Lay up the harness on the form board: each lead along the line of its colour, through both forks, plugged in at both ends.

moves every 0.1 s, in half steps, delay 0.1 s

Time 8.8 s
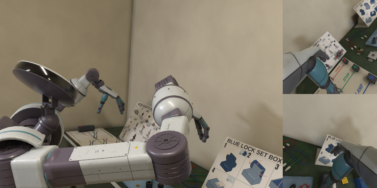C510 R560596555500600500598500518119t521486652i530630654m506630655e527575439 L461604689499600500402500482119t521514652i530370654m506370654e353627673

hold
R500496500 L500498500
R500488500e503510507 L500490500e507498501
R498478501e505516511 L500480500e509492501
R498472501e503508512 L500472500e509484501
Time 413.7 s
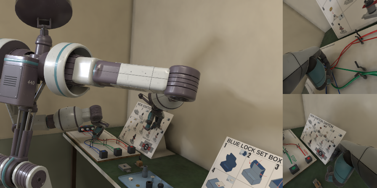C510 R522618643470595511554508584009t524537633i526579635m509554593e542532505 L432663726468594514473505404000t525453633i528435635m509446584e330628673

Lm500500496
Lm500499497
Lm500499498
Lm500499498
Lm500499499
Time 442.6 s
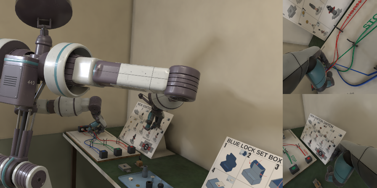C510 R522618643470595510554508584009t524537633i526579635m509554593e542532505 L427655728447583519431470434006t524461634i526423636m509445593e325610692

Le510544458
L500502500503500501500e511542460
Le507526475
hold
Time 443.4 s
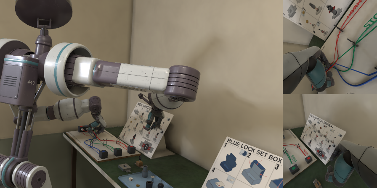C510 R522618643470595511554508584009t524537633i526579635m509554593e542532505 L427655728447582520431471434006t524461634i526423636m509445593e327618685

Lt500497500i500504500
Lt500495500i501505500
L500498500i501505500
Lt500496500i501505500
L500500500t500497500i500505500
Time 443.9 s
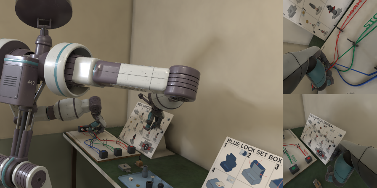C510 R522618643470595511554508584009t524537633i526579635m509554593e542532505 L427655728446582520431471434000t524456634i527429636m509445593e327618685

Lt500496500i500505500
Lt500496499i500505499
Lt500495499i501506499
Lt500499499i500501499
Lt501496498i501504498m500500499
Lt501493496i501506496m500501496
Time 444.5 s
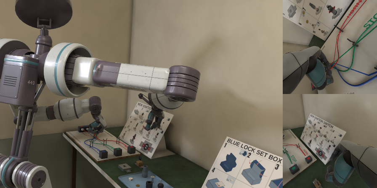C510 R522618643470595511554508584009t524537633i526579635m509554593e542532505 L427655728446582520431471434000t524454634i527433636m509445593e327618685

Lt501492496i501508496
Lm500500496
Lm500500496
Lm500500496
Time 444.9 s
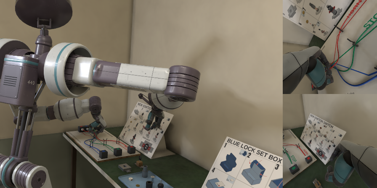C510 R522618643470595511554508584009t524537633i526579635m509554593e542532505 L427655728446582520431471434000t524453634i527433636m509446587e327618685

Lm500500496
Lm500500496
Lm500500496
Lm500500496
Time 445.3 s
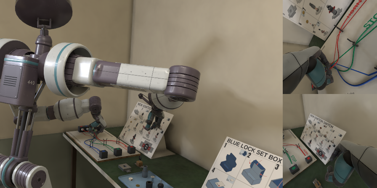C510 R522618643470595511554508584009t524537633i526579635m509554593e542532505 L427655728446582520431471434000t524453634i527433636m509446582e327618685

hold
Lm500499498
hold
Lm500499499
L503498501499498498500m500499499
L506498504499496494500
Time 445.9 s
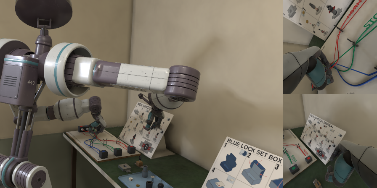C510 R522618643470595511554508584009t524537633i526579635m509554593e542532505 L427655728447582520431471434000t524453634i527433636m509445579e327618685

L508498508499494492500
L508500508499494492500
L510498509499494492500
L510500509499494492500
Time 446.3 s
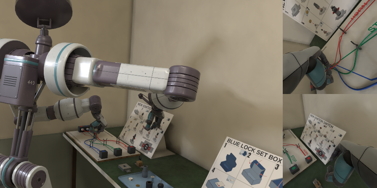C510 R522618643470595511554508584009t524537633i526579635m509554593e542532505 L429655729451586516433475431000t524453634i527433636m509444579e328619684

L509500507499494492500
L508500508499494492500
L508498508498494490500
L509500507498494490500
